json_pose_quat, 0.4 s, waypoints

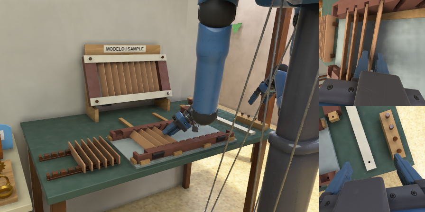R 419 -389 181, 52 0 -85, 0 -100 0, 94. L 472 149 37, 25 71 -66, 9 -70 -71, 19. Base. Camera -603 728 558, 86 -42 -30, -43 -90 5
{"right": {"position": [0.419, -0.389, 0.181], "rotation": [0.000, -0.963, -0.001, -0.270], "gripper": 0.094}, "left": {"position": [0.472, 0.149, 0.037], "rotation": [0.388, -0.911, 0.008, -0.136], "gripper": 0.019}, "base": [0.000, 0.000, 0.000]}

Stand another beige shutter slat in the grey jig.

{"right": {"position": [0.420, -0.389, 0.181]}, "left": {"position": [0.472, 0.157, 0.074], "rotation": [0.355, -0.924, 0.002, -0.140]}}
